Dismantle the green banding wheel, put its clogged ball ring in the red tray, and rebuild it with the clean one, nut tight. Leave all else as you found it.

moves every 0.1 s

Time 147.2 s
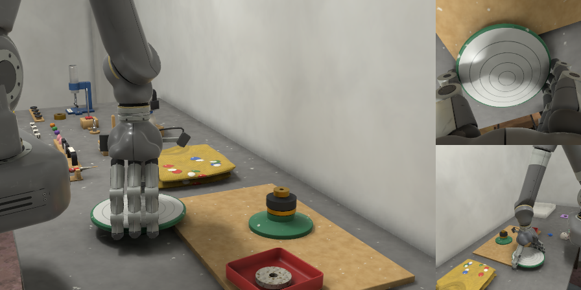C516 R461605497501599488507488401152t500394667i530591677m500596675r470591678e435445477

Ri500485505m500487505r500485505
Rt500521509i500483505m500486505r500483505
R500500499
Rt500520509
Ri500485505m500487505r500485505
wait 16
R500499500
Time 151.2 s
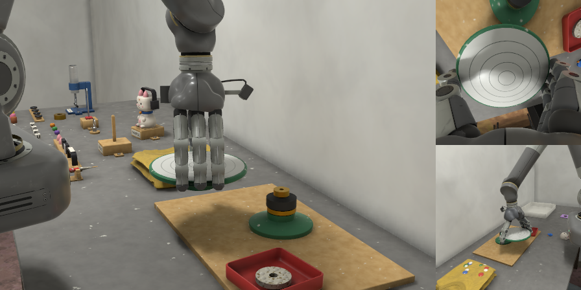C516 R492581494501599488507488401152t500395667i530589678m500594675r470589678e439439462

R536487497
R536489497
R536491497
R534493497
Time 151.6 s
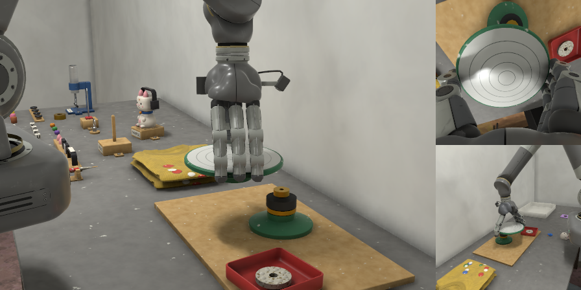C516 R506577493501599488507488401152t500395667i530589678m500594675r470589678e445441463

R532496498
R530497498t500519509r500484505
R527498498
R524498498
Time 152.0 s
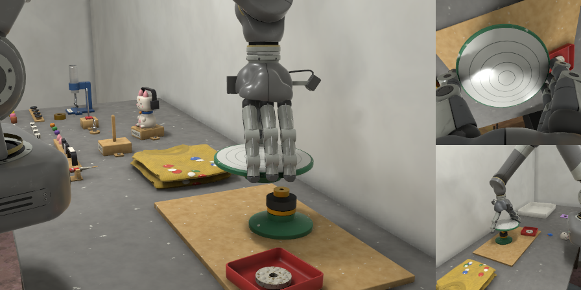C516 R521577492501599488507488401152t500395667i530589678m500594675r470589678e452444466

R521499498
R518502498
R512505499
R506507500
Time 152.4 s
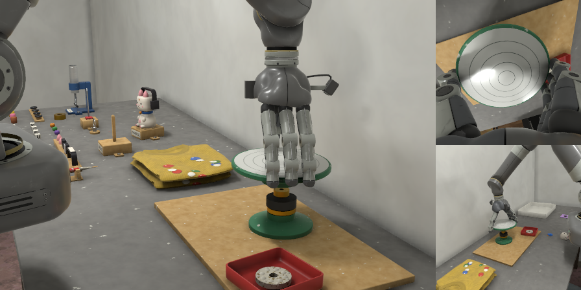C516 R527580491501599488507488401152t500394667i530589678m500594676r470589678e457448468

R502504500
hold
hold
hold
hold
